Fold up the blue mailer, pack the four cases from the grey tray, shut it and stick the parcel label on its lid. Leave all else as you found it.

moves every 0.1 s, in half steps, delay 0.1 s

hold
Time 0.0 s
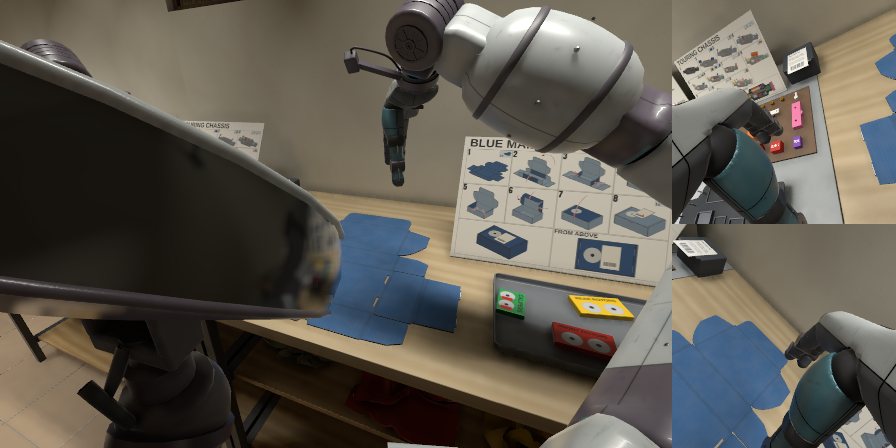C526 R530543403500600501509499600119t521486652i530630654m506630655e618541326 L405554412501600500491500400119t521514652i530370654m506370654e319560333

R500502500
L500502500
hold
Re501494496 Le499494494
Re503490493 Le497488492
R500500500e503488493 Le496488491
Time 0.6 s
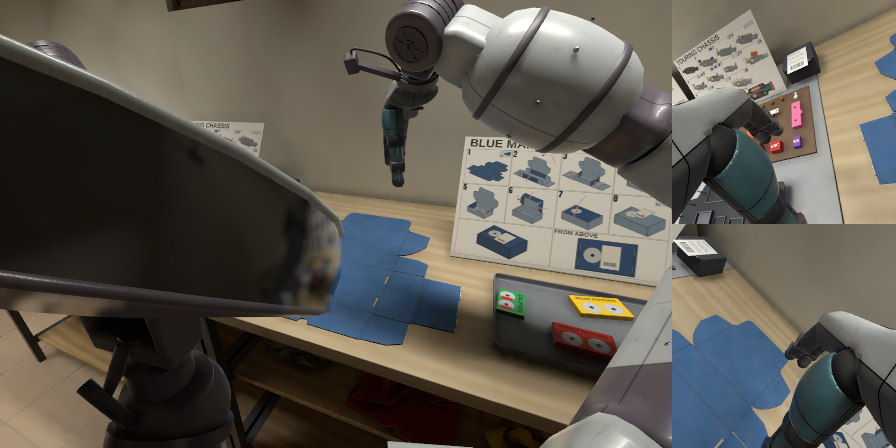C526 R530544403500600501509499600119t521486652i530630654m506630655e618540326 L405555412501600500491500400119t521514652i530370654m506370654e318558332

Re503490495 Le495490493
Re505490493 Le496486491
Re505490493 Le494484489
Re505486491 Le496482489
R500502498e504484489 Le496482487
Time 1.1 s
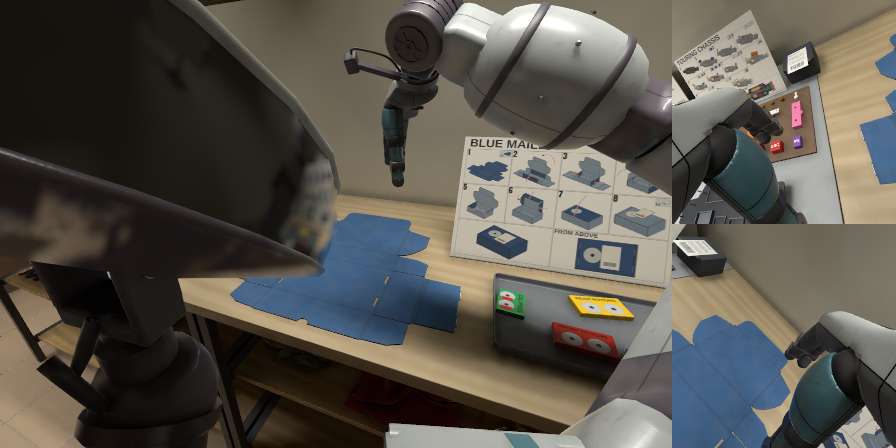C526 R530544403500600501509499600119t521486652i530630654m506630655e619538324 L405555412501600500491500400119t521514652i530370654m506370654e317555330

Re504482489 Le496478487
Re505484491 Le496478487
Re504480489 L500500502e495476483
Re506478489 Le493474485
Re506478487 Le495476485
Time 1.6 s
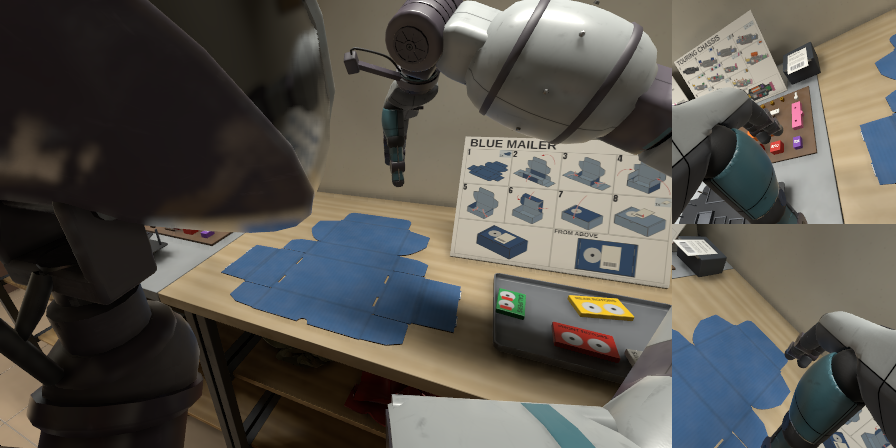C526 R530544403500600501509499600119t521486652i530630654m506630655e620532321 L405555413501600500491500400119t521514652i530370654m506370654e316548326

Re506478487 Le495472483
Re506476487 L500502500e495470483
R502502500e506476487 Le495470485
Re506476489 Le495472485
Re504474489 Le495470485
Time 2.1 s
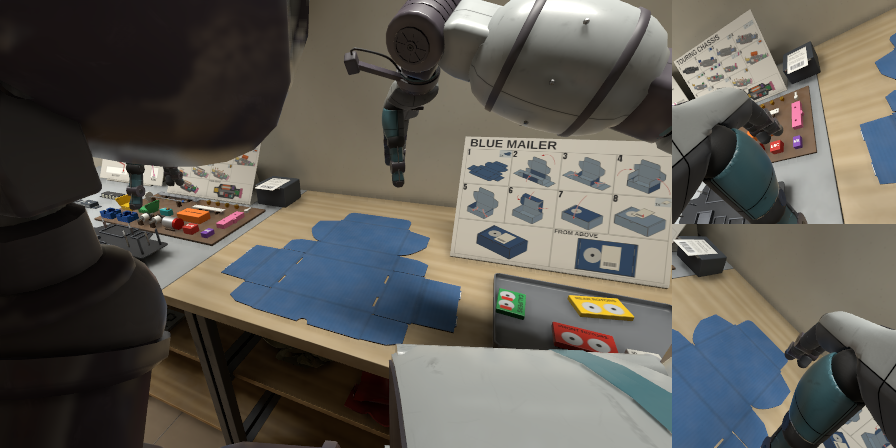C526 R530544403500600501509499600119t521486652i530630654m506630655e621526318 L405555412501600500491500400119t521514652i530370654m506370654e314541322

Re504472489 Le495466485
Re504472489 Le495466485
Re504472489 Le495466485
R500502498e504472489 Le496468487
Re505474491 Le496470489
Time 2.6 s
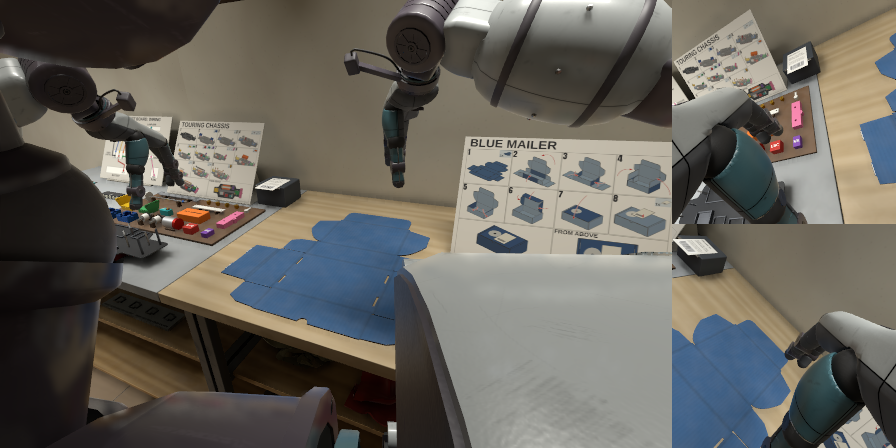C526 R530544403500600501509499600119t521486652i530630654m506630655e622519316 L405555412501600500491500400119t521514652i530370654m506370654e313534319

Re503474491 Le496470489
Re503478493 Le498472490
Re503478493 Le498472490
Re503472491 Le498466490
Re503470491 Le498464490
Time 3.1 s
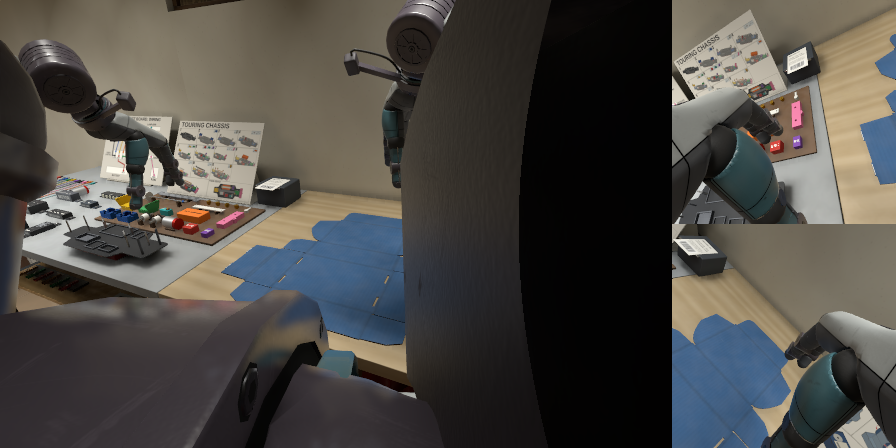C526 R530544403500600501509499600119t521486652i530630654m506630655e623513314 L405555412501600500491500400119t521514652i530370654m506370654e313526316

Re503472491 L500502500e498466490
Re503470491 Le498466490
Re501470492 Le498464490
R500502498e501470492 Le501464492
Re500468490 Le501464492
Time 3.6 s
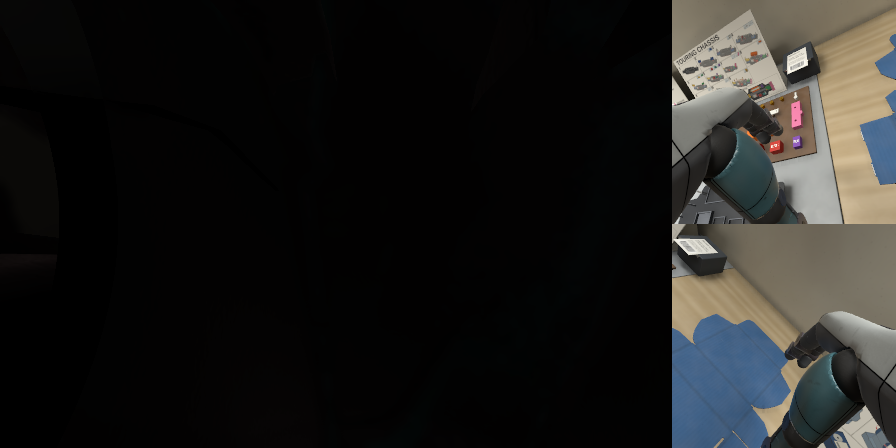C526 R530544403500600501509499600119t521486652i530630654m506630655e623505312 L405555412501600500491500400119t521514652i530370654m506370654e312516314

Re500466490 Le501462492
Re498466490 Le501462492
R500500500e498466490 L500500500e503462493
Re496464491 Le503460493
Re496466491 Le503462493
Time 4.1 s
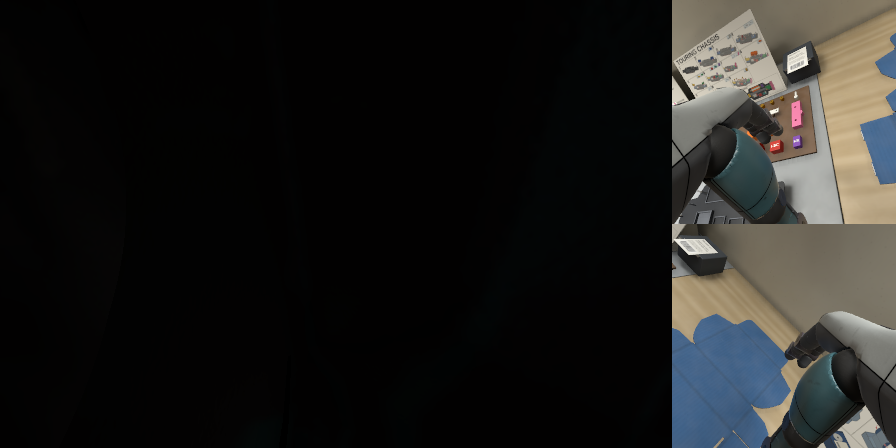C526 R530544403500600500509500600119t521486652i530630654m506630655e623494309 L405555412501600500491500400119t521514652i530370654m506370654e313504312

Re496466489 L500500500e505464493
Re494460487 Le505460493
R502498498e494462489 L500498500e505462493
R502500498e494472491 Le505470495
Re494478491 L500500500e505478495
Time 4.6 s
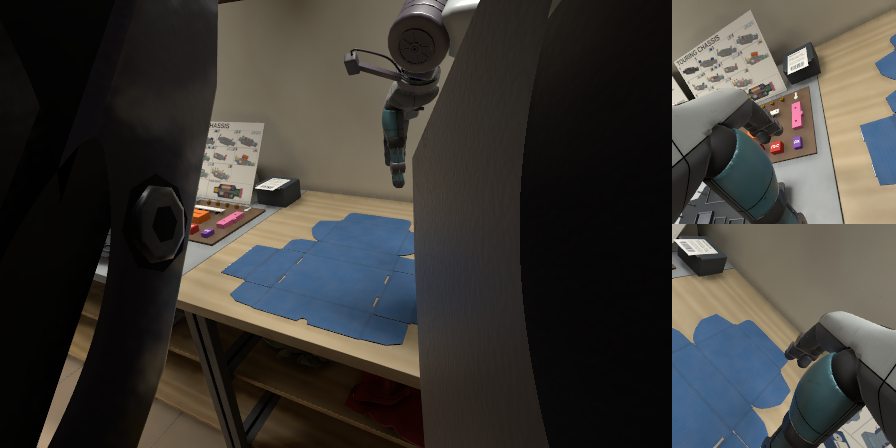C526 R530545403500600500509500600119t521486652i530630654m506630655e621485307 L405556412501600499491499400119t521514652i530370654m506370654e314495310

Re494476491 Le505476495
R500496500e495478493 Le505478495
Re495484493 Le503482495
Re495482493 L500494500e503484495
Le503486495
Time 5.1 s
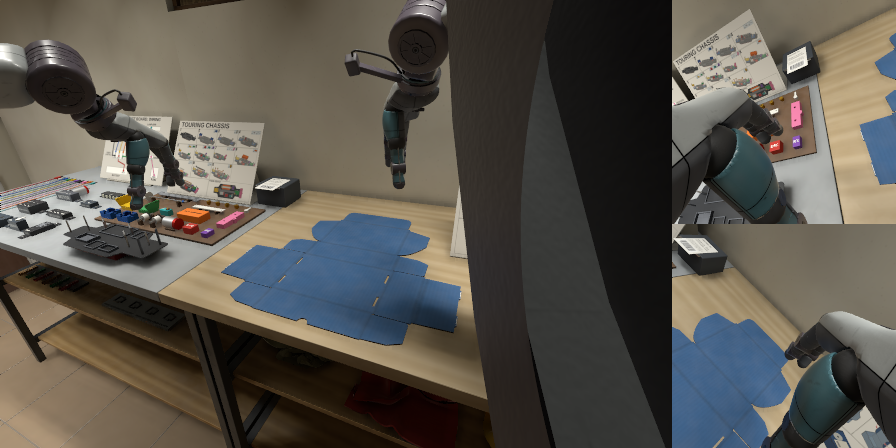C526 R530544403500600501509500600119t521486652i530630654m506630655e619479305 L405555412501600500491500400119t521514652i530370654m506370654e315489309

R500498500 L500498500
Re499492496 Le502492498
R502496500 L500496500
hold
R500500498 L500500498
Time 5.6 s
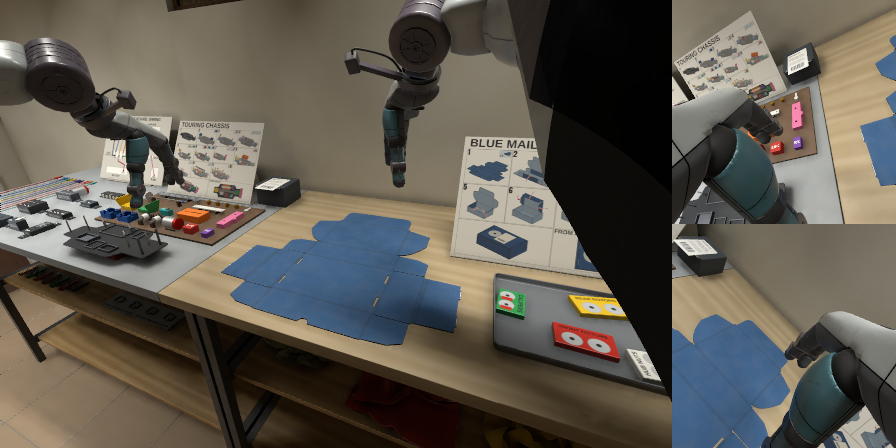C526 R530543403500600501509499600119t521486652i530630654m506630655e619478304 L405554413501600500491500400119t521514652i530370654m506370654e316488309

hold
hold
hold
hold
B500502498
B501506493
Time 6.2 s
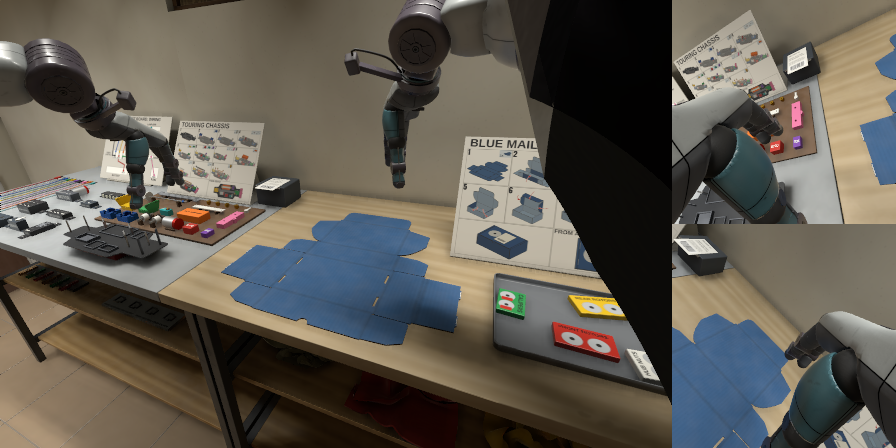C526 R530544403500600501509499600119t521486652i530630654m506630655e618478304 L405555412501600500491500400119t521514652i530370654m506370654e316488309

B502512486
B503519479
B504525473
B506529468
B506532464
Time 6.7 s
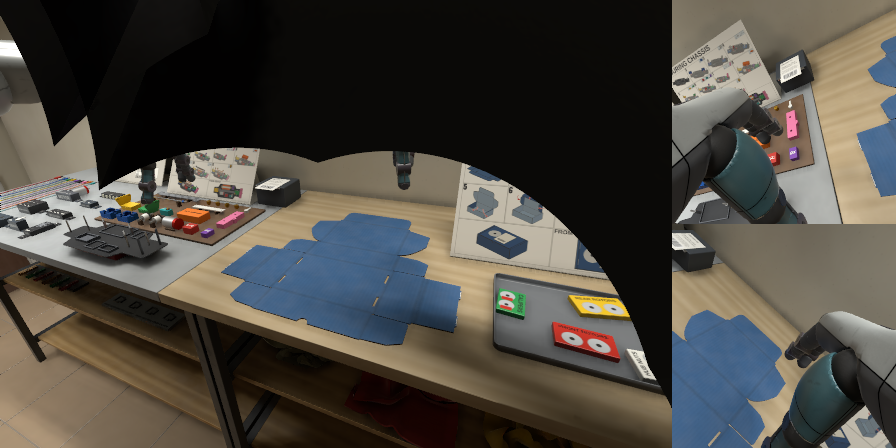C526 R533544400500600501517499599119t521486652i530630654m506630655e614478294 L409555420501600500483500401119t521514652i530370654m506370654e312488324

B507535461
B507536460
B507535460
B506533462
B505531465
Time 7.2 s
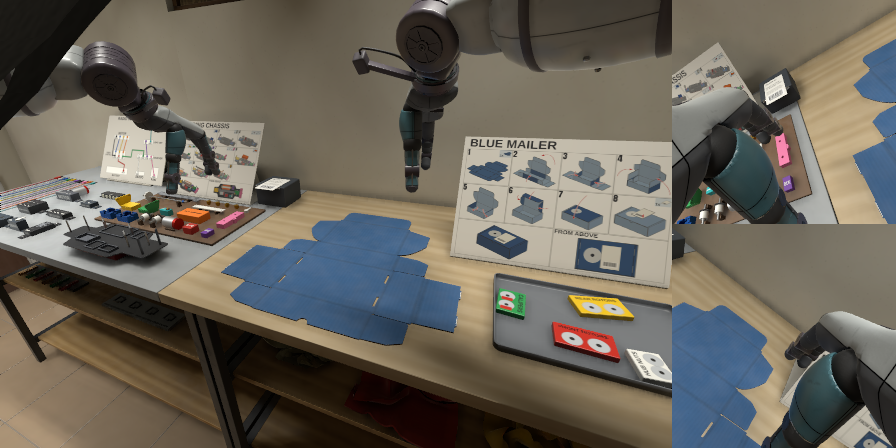C526 R538544396500600501530499595119t521486652i530630654m506630655e605478282 L418555432501600500470500405119t521514652i530370654m506370654e310488346

B505527469
B504523474
B503517481
B502511488
B501505495
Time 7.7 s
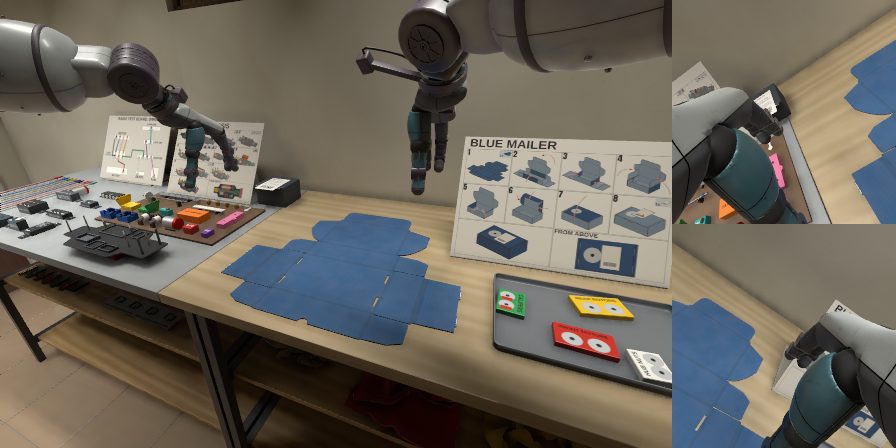C526 R541544392500600501539499592119t521486652i530630654m506630655e596478271 L425555439501600499461500408119t521514652i530370654m506370654e309488367

hold
hold
hold
hold
hold
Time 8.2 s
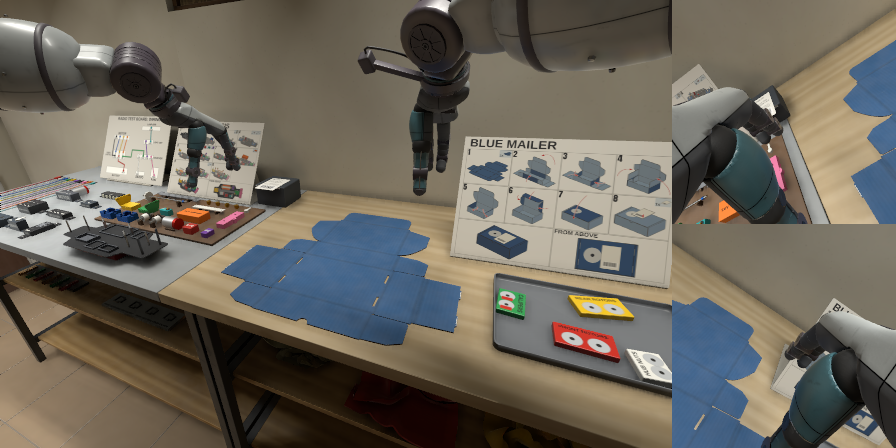C526 R542544391500600501540499592119t521486652i530630654m506630655e596478270 L426554439501600500461500408119t521514652i530370654m506370654e309488368

hold
Ri499500500m500494500
Ri496500500m500465495
Ri494500499m501435470
Ri493500499m502438449
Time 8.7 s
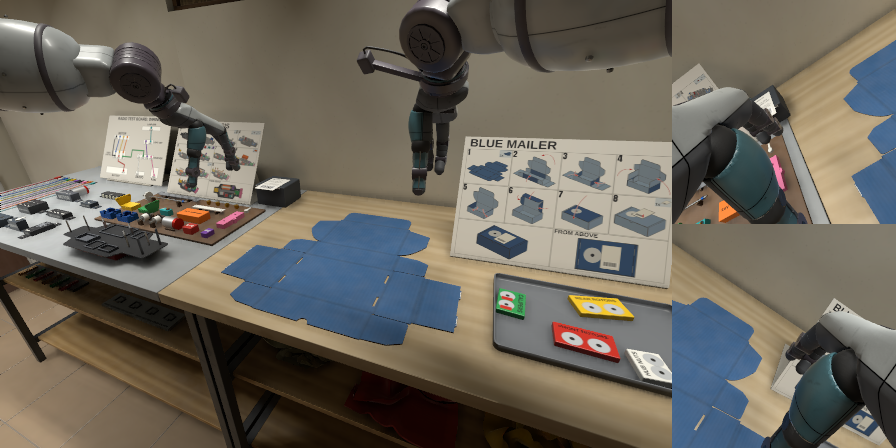C526 R542544391500600501540499592103t521486652i526629653m505590646e595478270 L426554439501600500461500408119t521514652i530370654m506370654e309488368

Rm503465448
Rm502489469
hold
Rm500499496
hold
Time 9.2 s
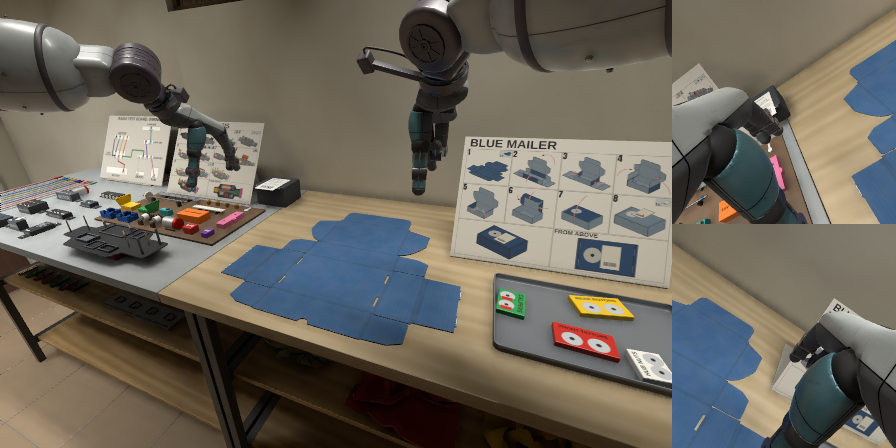C526 R542544392500600501540499592085t521486652i522630653m509555594e595478270 L426554439501600500461500408119t521514652i530370654m506370654e309488368

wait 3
Li499500500m500506500
Li496500500m500535495
Li494500499m501565470
Li493500499m502562449
Lm503535448
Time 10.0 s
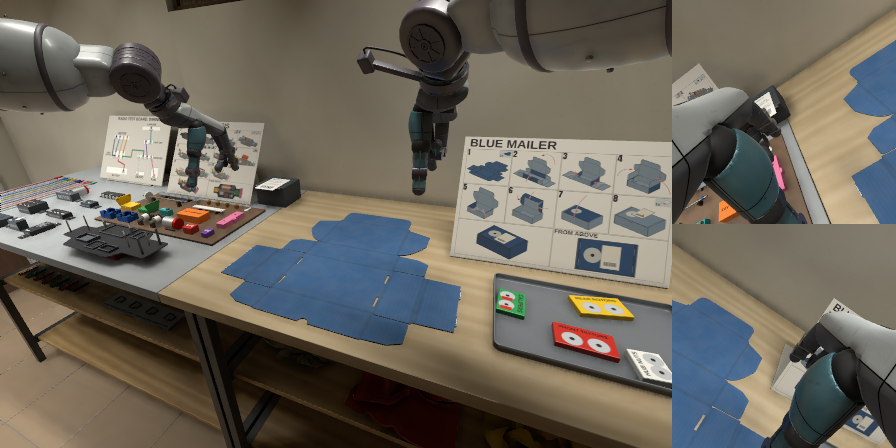C526 R542544391500600501540499592085t521486652i522630653m508554593e595478270 L426554439501600500461500408095t521514652i525371653m506424636e309488368

Lm502511469
hold
hold
Lm500500499
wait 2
R501514504502488502500t500502501i500498501 L517506491500512500500t500498501i500502501
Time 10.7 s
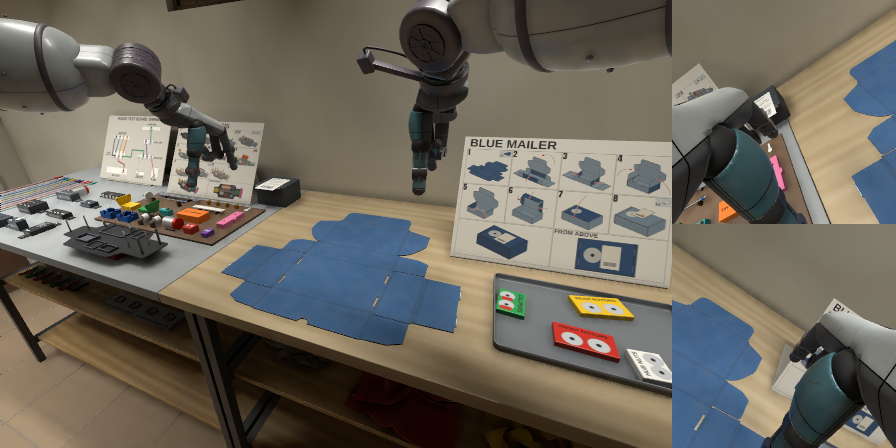C526 R542543392500600501540499592085t521486652i522630653m508554593e595478270 L426554439501600500461500408085t522514652i521370653m509445593e309488368

R503528508504474501500i500495502 L533514482500524500500
R505536507504468501500t500505501 L544520474500532500500t500498501
R506532509505466503500t500505501i500490502 L548518473500534500500t500498501
R506534509505466503500t500503501i500499500 L550518473500536498500
R506534509505468503500t500504501i500499500 L550520473500538498500t500494502i500506502m500500499
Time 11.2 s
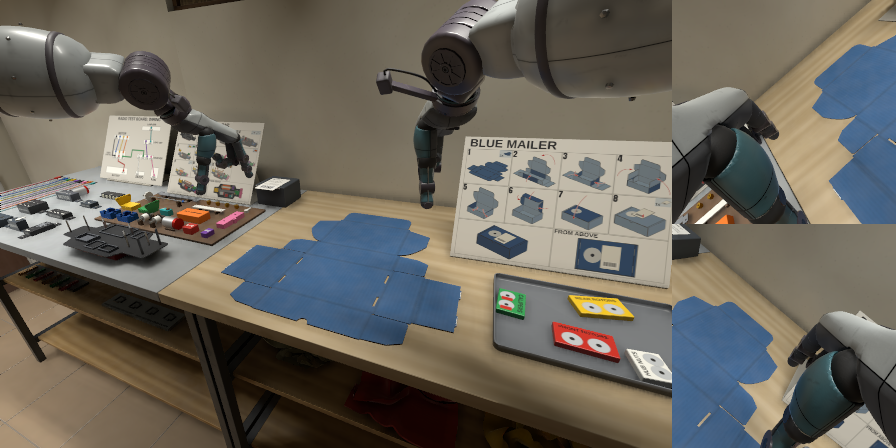C526 R542551394498600503516497599076t521491653i522620655m508554593e597481266 L436558434500600500440500420082t522511653i521372653m509445593e312490370

R504534509505468503500t500503500i500499499e502508489 L548520471500538498500t500498500i500501500e521502515
R504534509505468503500i500495500e501506494 L548520471500536498500t500497500i500503501e523500516
R506534509507468503500t500502499i500496500e501508496 L548518473500536498500t499497500i500505501
R505536507505468503500t500504500i500496500 L548520473500536500500t499490502i500512503m500500496
R504532509505468503500t500505500i500496500 L550520471500536500500t499500500i500502500m500500501
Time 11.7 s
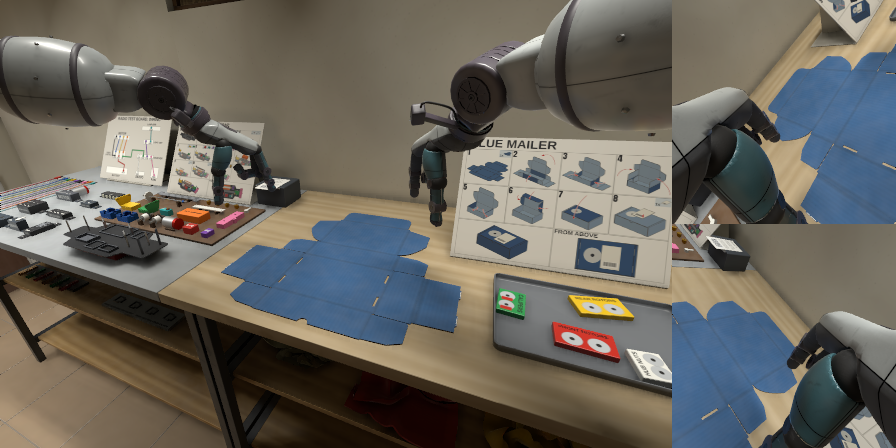C526 R543560396495600507486493599069t522496653i522617655m508554593e597484265 L448564426501600500416501445073t521505654i522379655m509445592e318491374

R504530511505468503500t500505500i500496500 L550518473500536498500t500495501i500503501m500501500
R504534509504468501500t500504500i500496500 L548522473500536498500t500504499i500494498m500500502
R505534507504468501500t500504500i500496500 L548522473500536498500t500500499i500499499
R506530509505468503500t500504500i500496500 L548522473500536500500t500500499i500499499e542510521
R506530509505468503500t500504500i500496500 L548524473500538500500t500498499i500498498e546512520
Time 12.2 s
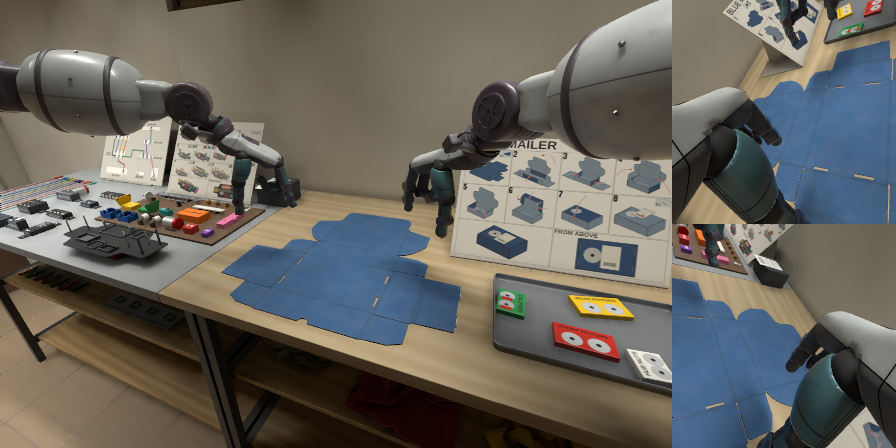C526 R544569399491599508456488589058t522504653i522610655m508554593e596491267 L463570418501600500402501479067t521502654i522385657m509445592e330495381

R504530509504466501500t500504500i500496500 L546528473498538498500t500498500e546518518
R503532508504466501500t500504500i500495500 L544530474498536498500t500497500
R504538509504468501500t500504500i500496498 L542534474500536500500i500501499
R504538511504468501500t500504500i500495495 L542532476500536500500t500495501i500505501
R504538511504468501500t500504499i500496494e481540532 L541534477500536500500t500484501i500516502m500500497
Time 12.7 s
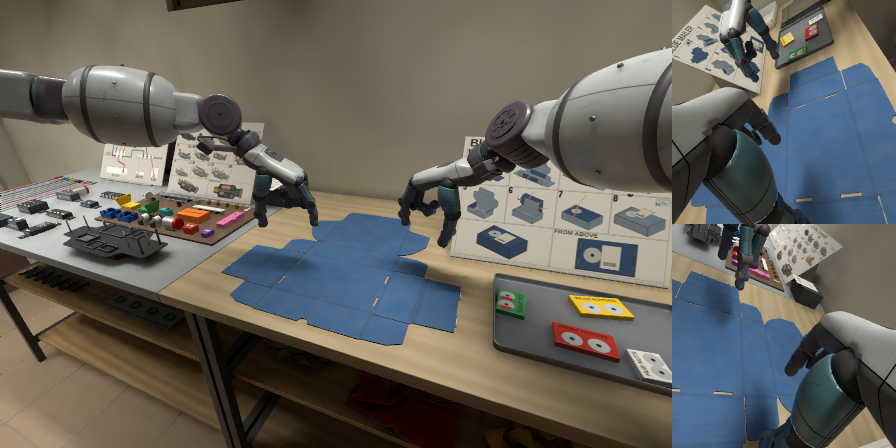C526 R545577401487599509434485573049t522509653i522603653m508554593e593500271 L474577412501600500401502510064t521499653i522383654m509445592e340500385

R504538511505468503500t499504496i500497493e480538534 L541536477500536500500t500498500i500503500m500500501
R504534509505468503500t500505494i501497494e476536537 L539534479500534498500t500503499m500500501
R504534509504466501500t500504493i501497493 L535528482500530498500t500495500i500506500m500500499
R504532509504468501500i501497494 L520516488500518500500t500502499i500499499m500500501
R503532508504470501500t501504492 Lt500494500i500506500m500500499
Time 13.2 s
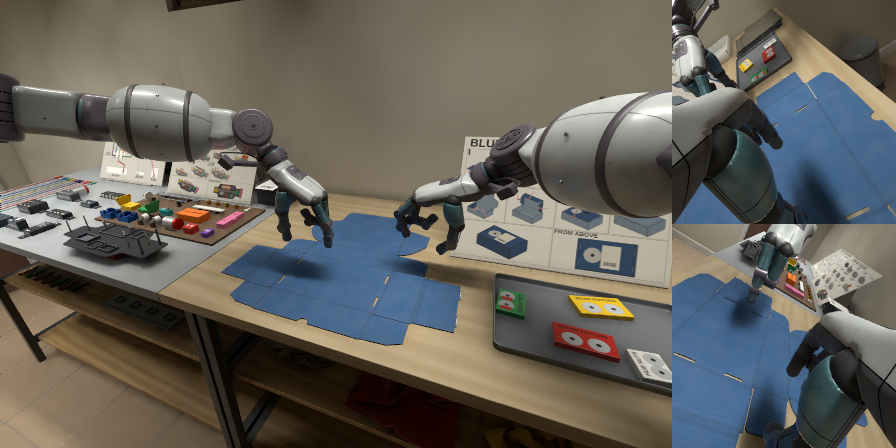C526 R546586404482598509415480549038t522517646i523596642m508554593e587511280 L484585407502600499408502539051t521491654i522393655m509445591e354508388

R501520506502482500500t501506498i501497500 Lt500505499i500495499m500500501
Rt501510498i501492499m500500496 Lt500504500
Rt501501496i500500499m500500501
Rt500501498i500499499m500500501
Rt500504498i500497498m500500498
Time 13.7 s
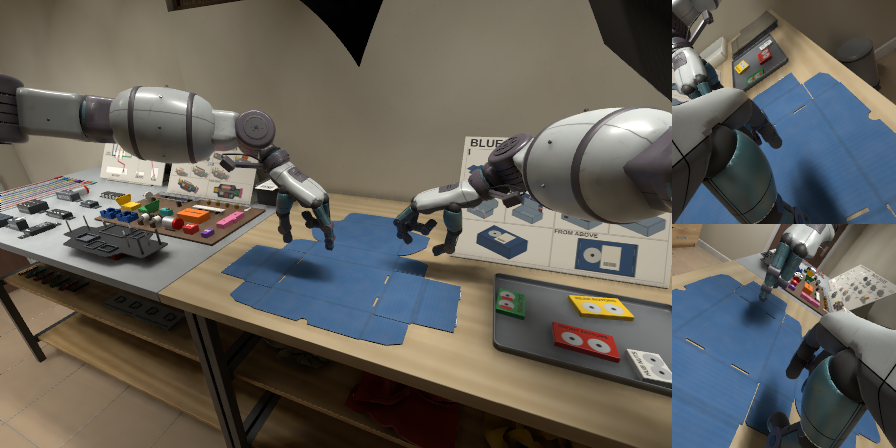C526 R546590405481598508411479539028t523524640i524592639m508554592e583515286 L484586406502600499408502540057t521495653i522389654m509445592e356509388

Rt500498498i500503500m500500501
L500500502
Rm500500502 L500500502
hold
Rt500499500
hold
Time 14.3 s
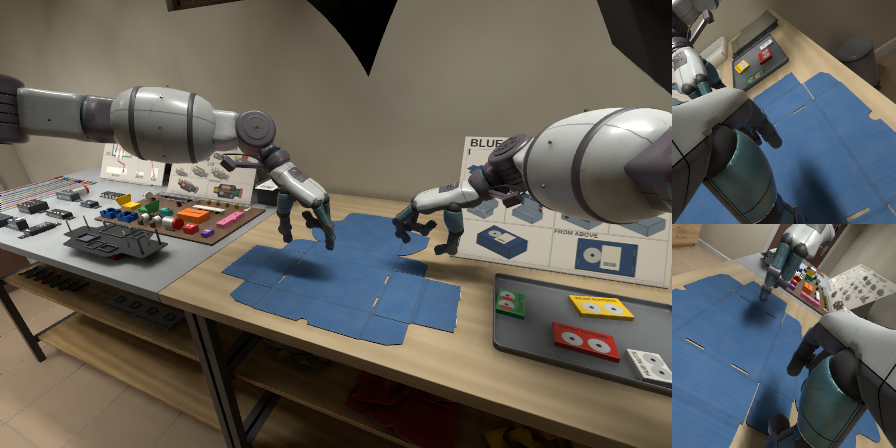C526 R546590405481598508411479540033t523521638i524595639m508554593e583515286 L484586406502600499408502540058t521496653i522389654m509445592e356509388

hold
R503520504 L500522500
R503540508 L500544500
R501554508e485522517 L500556500e508522499
R502546510 L500546502
R499534506 L502532502
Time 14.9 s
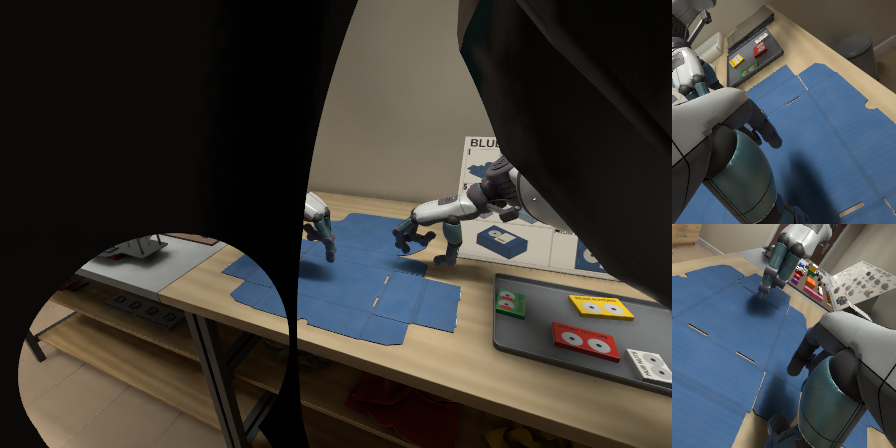C526 R547598406481598508411479540033t523521638i524595639m508554593e581518288 L484594406502600499408502540058t521496653i522389654m509445592e357512387

R498526500 L500524498
R498518498 L500520498
R498514500 L500520498
L500522498
L500520502
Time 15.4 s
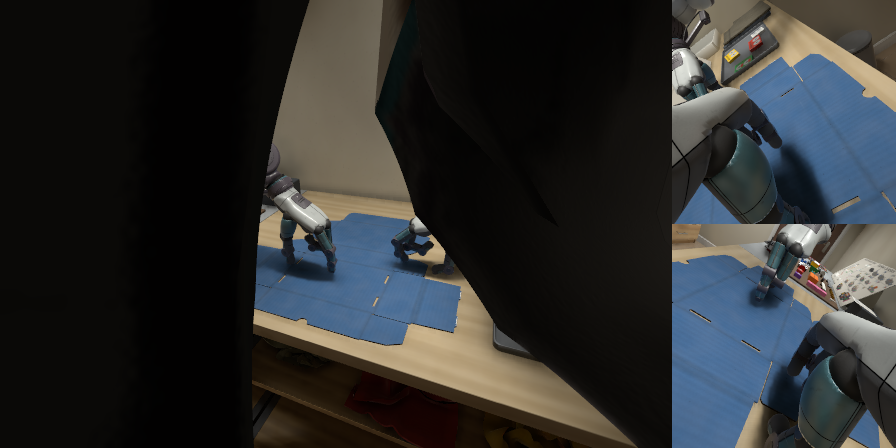C526 R546604407481598508411479540033t523521638i524595639m508554593e578522290 L484601406502600499408502540058t521496653i522389654m509445592e358516387

R500500500 L500512502
hold
hold
hold
L500506500
L500510500
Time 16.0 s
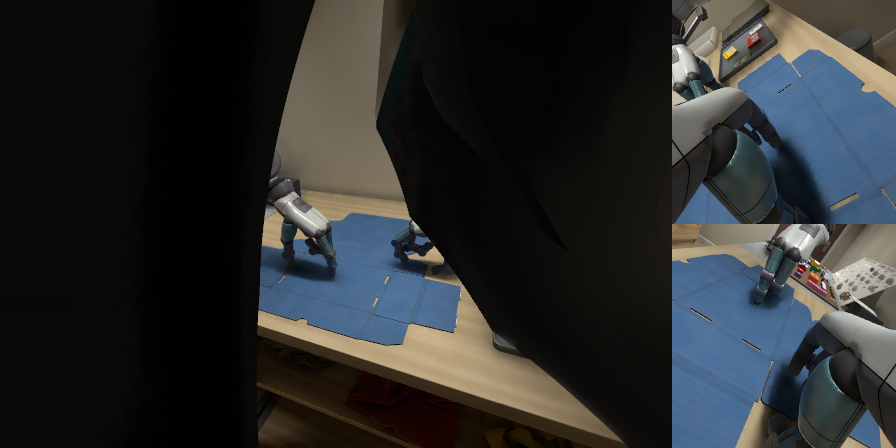C526 R546604407481598508411479540033t523521638i524595639m508554593e578522290 L484603406501600499408502540058t521496653i522389654m509445592e359517386

hold
L498510500
hold
hold
R500504502 Lt501500499
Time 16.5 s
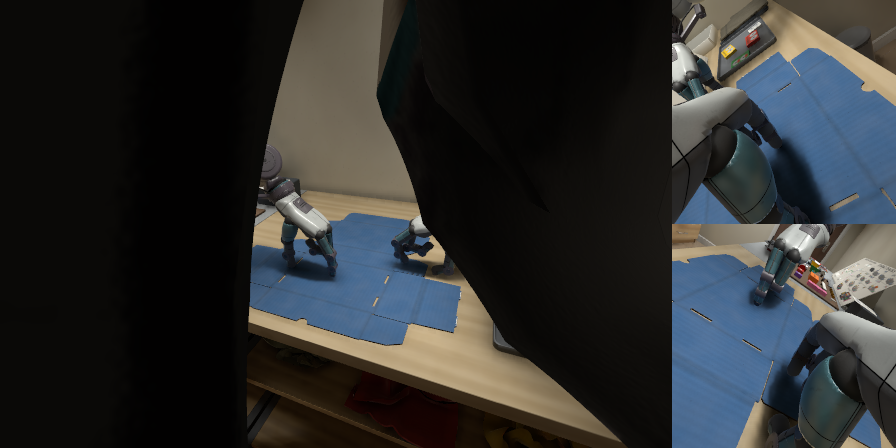C526 R546604406481598508411479540033t523521638i524595639m508554593e578522290 L484603406500600500408500540058t521496653i522389654m509445592e359517387

R500508502
hold
Lt502499500
Rt500499501 Lt502499501
hold
R499506504
R493506505
R485504509
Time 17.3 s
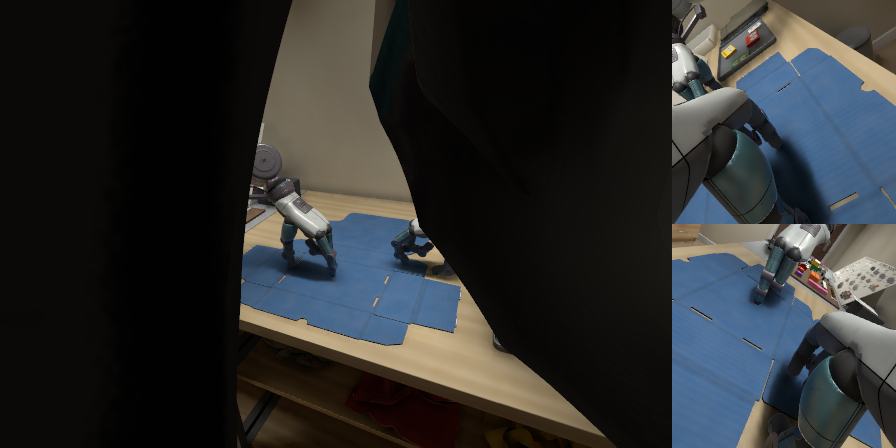C526 R547605407481598508411480540033t524522637i524595639m508554593e578522290 L484603406500600500408501540058t521496653i522388654m509445592e359517387

R480504512t500499502 Lt502499501
R480502512
Rt500499502
hold
R498506502
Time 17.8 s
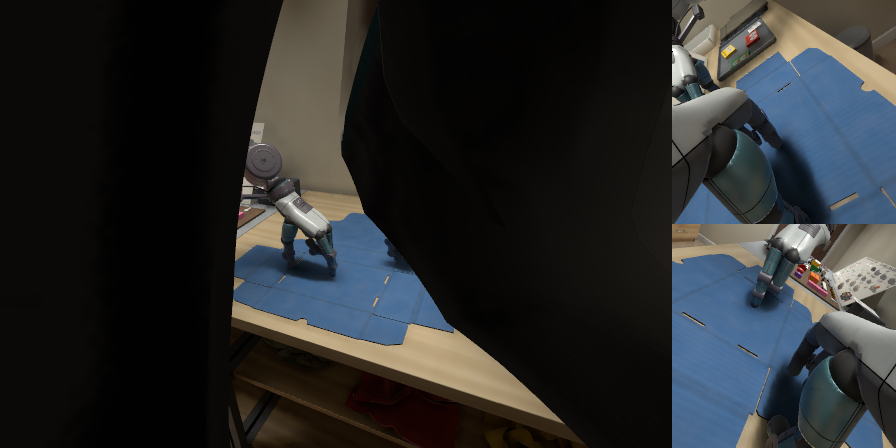C526 R543604408482598508411480540034t523520638i524595639m508554593e577522292 L484603406500600500408500540058t521495654i522389654m509445592e359517387

Lt503500500
Rt501501500
R496498503 L498514500
R494490503e504490501 L498520500
R495482505t500502499
R493478505
R491476506 Li499499500
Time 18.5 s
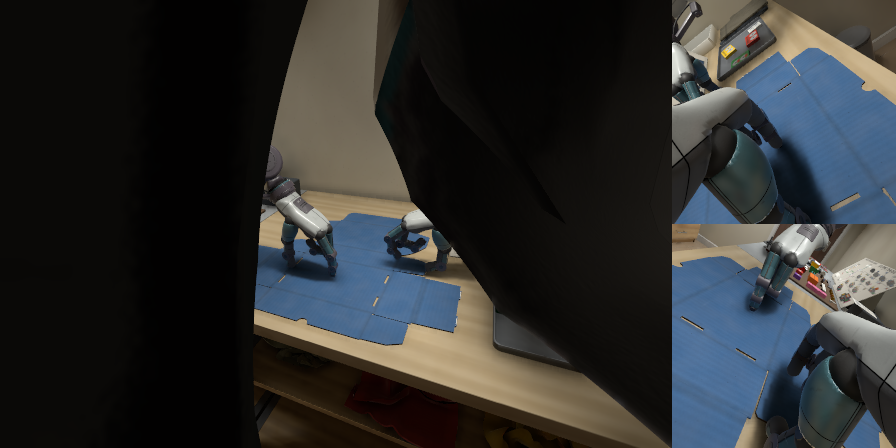C526 R542602408481598508411480540035t524519639i524595639m508554593e578521292 L484603407500600500408500540059t522496653i522389654m509445592e360517387

R489474508t500503499 Lt501498500
R489480508
Rt500504498
hold
Rt500504498 Li500499501
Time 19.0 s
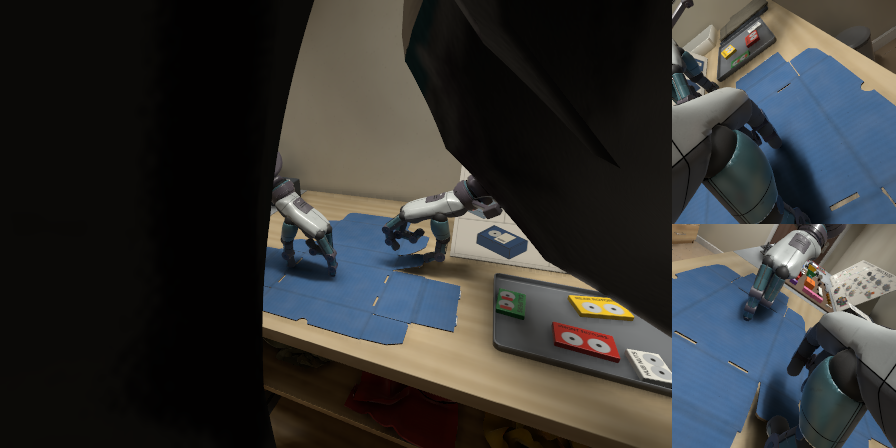C526 R541597409481598508411480540034t523520638i524595639m508554593e579519291 L484603406500600500408501540059t521496653i521389654m509445592e360517387

hold
R493500505
R483488509 Lt502497501i500498500
R474474513 Lt500496501i500499500
R463468519 Lt500492501i500503500m500500498
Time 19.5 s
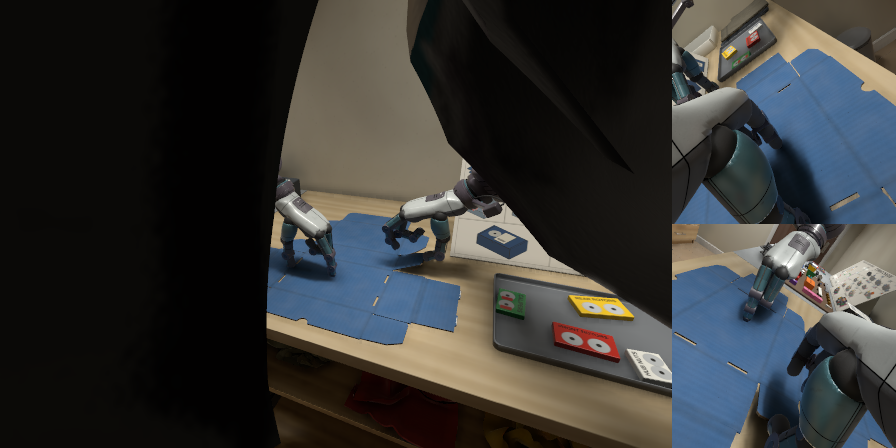C526 R541596409481598508411480540033t523521638i524595639m508554593e579518291 L484603406501600499408501540059t522497653i521390655m509445592e359517386

R455474522e495484517 Lt500486500i501509500m500501496
R448482526e492488522 Lt500479500i501516500
R444496526e486498523 Lt501479500i502516500m500500496
R446514526t501500501e482510524 Lt500487500i501511500m500500496
R450526525t501498503e478516524 Lt501494500i501502500m500500496
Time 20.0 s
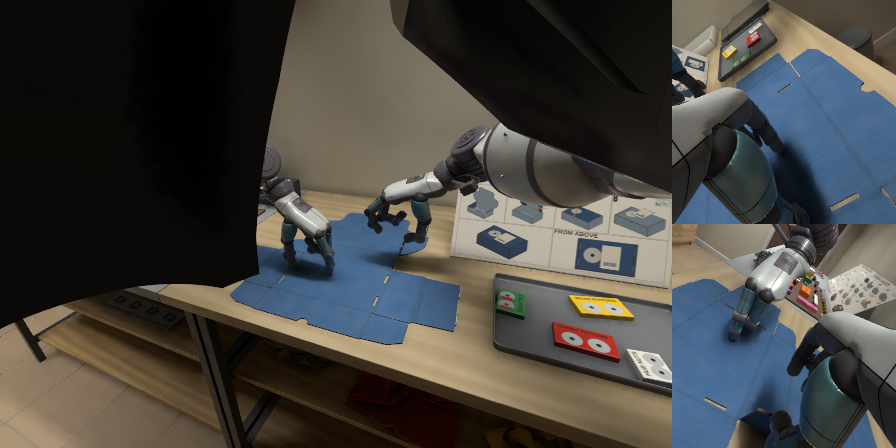C526 R529587414482598508410480540029t523526635i524595639m508554593e577514297 L484603406501600500408501540045t521488654i522399655m509446587e359517386

R454540525t501496504e476522525 Lt501500500i500497500m500500496
R459546522t501492504 Lt501502500i500495500m500500496
R465546520t500492503 Lt501504500i500493500m500499497
R473534519t500495502 Lt500504500m500499500
R476534512 Lt500504500i499491500m500500502
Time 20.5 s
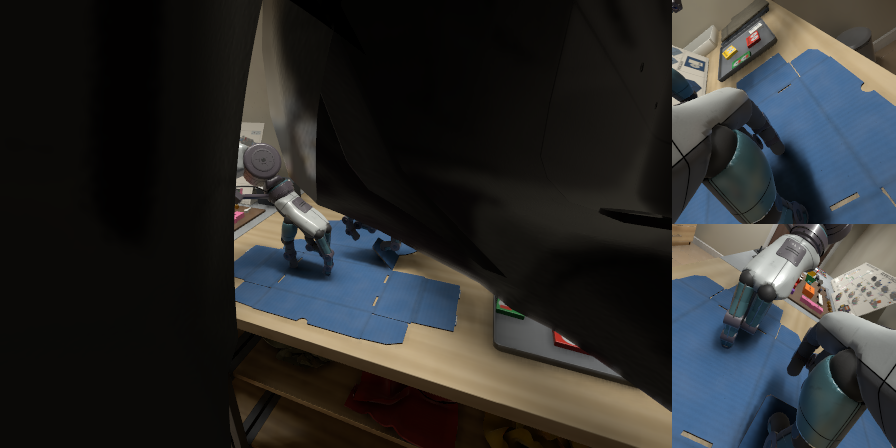C526 R518595419481598508411480540033t524521638i524595639m508554593e572519302 L484603407501600499408501540045t522488653i522400655m509446582e359517387

R483532509t499498500 Lt499504500m500500504
Lt500505500i500494499m500501504
R502502502t499501499 Lm500500504
R516478497 Li500497500m500500504
R525466491t500502499e522474484
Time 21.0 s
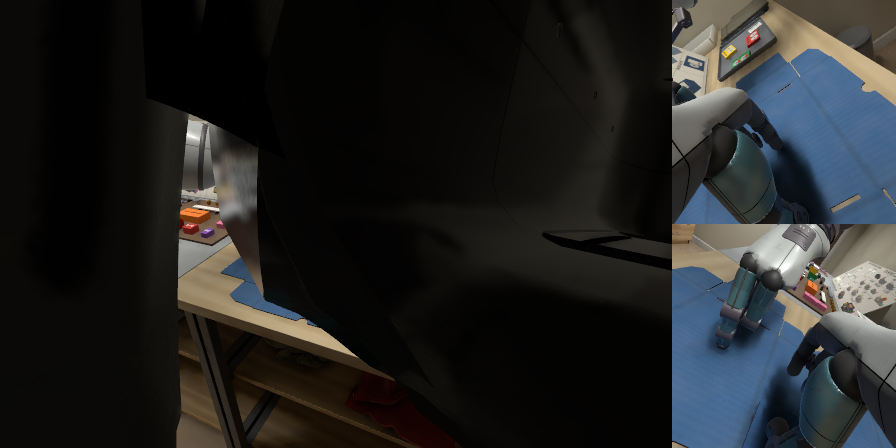C526 R515600421481598508411479540036t523518639i524595639m508554593e569522304 L484603406500600500408500540051t522490653i522392654m509446587e360517387

R534466486 Lm500500502
R542476482 Lm500500502
R547488479t501501500 Lt500505500
R549494477
R548494459e535488455
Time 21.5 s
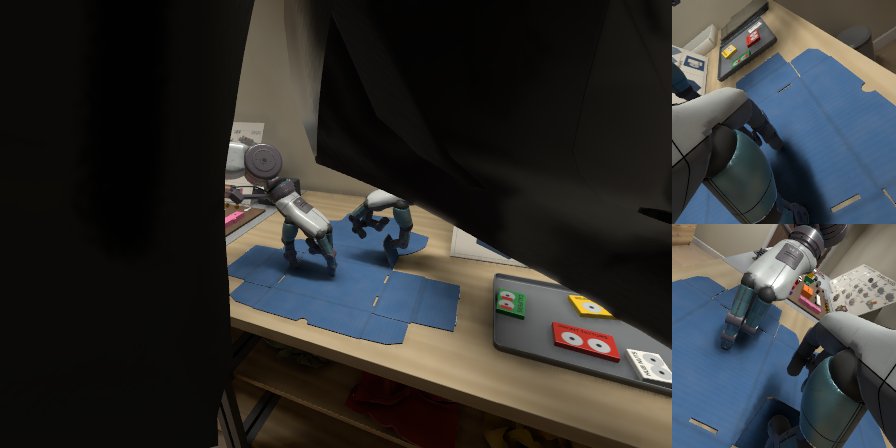C526 R524592416481598509411479540034t523520638i524595639m508554593e575517299 L484603406501600500408501540051t522490653i522391655m509446590e360517387

R543492435e545482435
R539488414e552482416
R531488403e552484405
R510496397e546486404
R488504397e538488408 Lm500500501
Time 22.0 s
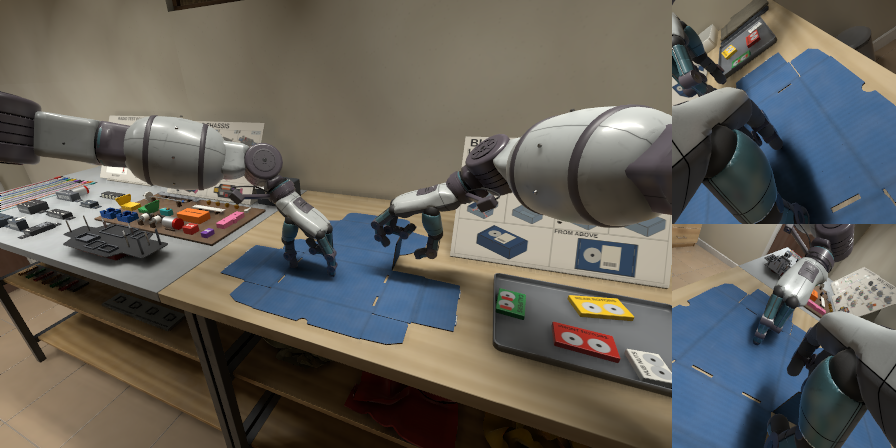C526 R535589395482598509411479540033t524521638i524595639m508554593e589512275 L484603406501600500408501540051t522490653i522391655m509446591e360517387

R475508397e533488411
R471512395e527490414
R471510395e523490415
R473510403e519488422
R477528427e509500446
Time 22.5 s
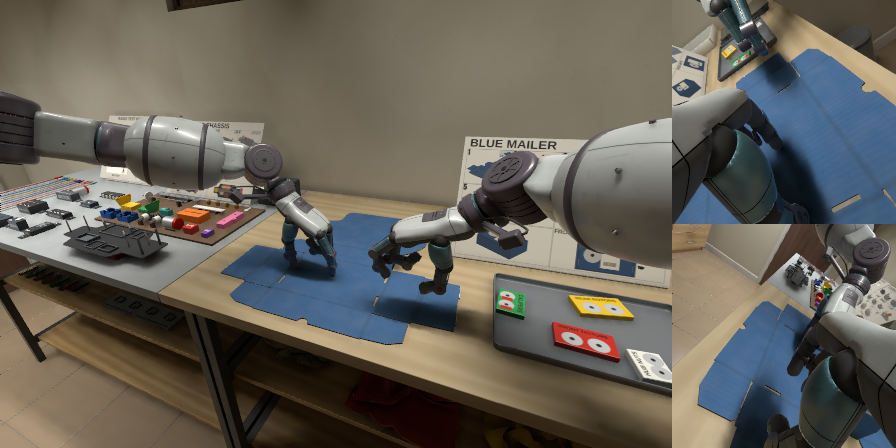C526 R530590370482598509410480540033t524521638i524595639m508554593e595510256 L484603406501600500408501540051t522490653i522391655m509446592e360517387

R485538460e501510473
R491530485
hold
hold
hold
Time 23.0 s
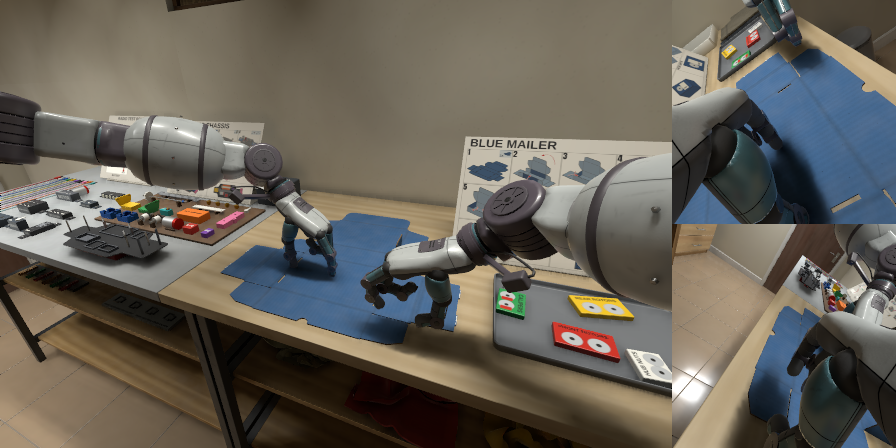C526 R526596359481598509410479540033t524521638i524595639m508554593e597510248 L484603406501600500408501540051t522490653i522391655m509446592e360517387

hold
hold
R501504506
hold
hold
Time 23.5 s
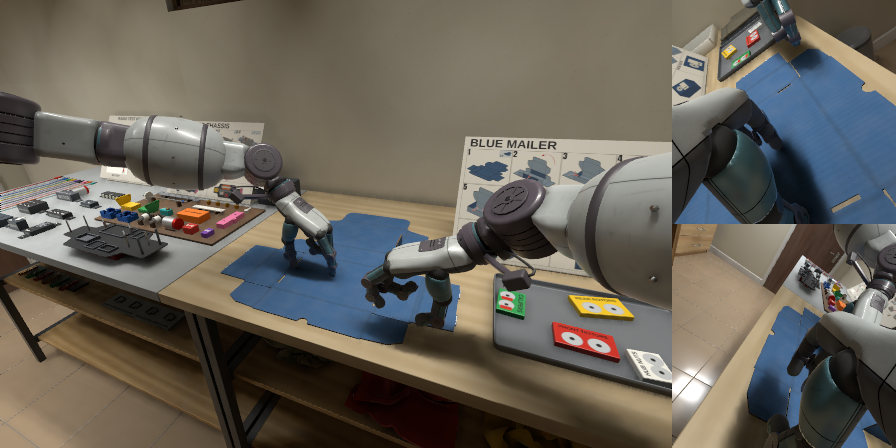C526 R526596359481598509410479540033t524521638i524595639m508554593e596511249 L484603406501600500408501540051t522490653i522391655m509446592e360517387

hold
R499520506 L496520501
R497538509500498500500
R495542507
R497532505
